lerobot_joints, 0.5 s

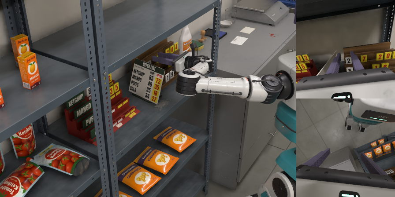R joints 161 29 -118 85 -32 109 -129, 334 -166 346, 0 0 -100, 0 100 0, 128. L joints 113 71 -123 120 3 -79 -77, 591 474 171, 83 55 -9, 55 -83 0, 40. Torso joints 332. Base. Camera -1036 1142 1040, 79 -30 -53, -37 -93 -3
{"right_j1.pos": 161.2, "right_j2.pos": 28.6, "right_j3.pos": -117.7, "right_j4.pos": 85.1, "right_j5.pos": -31.7, "right_j6.pos": 108.8, "right_j7.pos": -129.3, "right_grip.pos": 100, "left_j1.pos": 112.7, "left_j2.pos": 71.2, "left_j3.pos": -123.2, "left_j4.pos": 119.7, "left_j5.pos": 3.1, "left_j6.pos": -79.0, "left_j7.pos": -76.8, "left_grip.pos": 31, "t1.pos": 332.2, "forward.pos": 0.0, "left.pos": 0.0, "turn_left.pos": 0.0}

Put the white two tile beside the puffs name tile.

{"right_j1.pos": 161.2, "right_j2.pos": 28.7, "right_j3.pos": -117.7, "right_j4.pos": 85.2, "right_j5.pos": -31.7, "right_j6.pos": 108.7, "right_j7.pos": -129.3, "right_grip.pos": 100, "left_j1.pos": 102.7, "left_j2.pos": 65.9, "left_j3.pos": -121.8, "left_j4.pos": 108.2, "left_j5.pos": -2.0, "left_j6.pos": -73.7, "left_j7.pos": -69.5, "left_grip.pos": 31, "t1.pos": 332.8, "forward.pos": 0.3, "left.pos": 0.0, "turn_left.pos": 0.0}
